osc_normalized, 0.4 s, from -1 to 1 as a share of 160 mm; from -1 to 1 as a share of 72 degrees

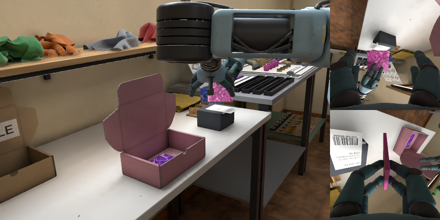R 511 -163 193, 24 63 -74, -28 78 57, 1, tips 19 -7 131, 19 10 132, -19 9 131, -19 -8 131. L 468 -6 206, 33 -63 -71, 89 46 0, 112, tips 18 65 131, 19 -65 131, -19 -65 132, -19 65 131. Base. Camera 10 807 428, 60 -74 -30, -79 -62 -5

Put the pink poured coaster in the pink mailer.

[-0.024, 0.384, -0.038, 0.109, 0.024, 0.057, 1.00, 0.000, 0.000, 0.000, 0.000, 0.000, 0.000, 0.000, 0.000, 0.000, 0.000, 0.000, 0.000, 0.004, 0.004, -0.002, 0.000, 0.000, 0.000, -0.99, 0.000, 0.000, 0.000, 0.000, 0.000, 0.000, 0.000, 0.000, 0.000, 0.000, 0.000, 0.000, 0.000, 0.000, 0.000]
